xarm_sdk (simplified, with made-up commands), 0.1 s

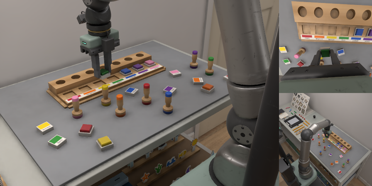R 476 126 963, -1 1 -100, 13 -99 -1, 32. Camera -229 556 1371, 67 -54 -51, -64 -77 -1
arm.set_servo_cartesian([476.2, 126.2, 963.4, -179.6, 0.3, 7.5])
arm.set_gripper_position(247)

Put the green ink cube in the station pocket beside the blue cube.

arm.set_servo_cartesian([509.5, 86.6, 957.2, -179.9, -0.1, 4.9])
arm.set_gripper_position(169)
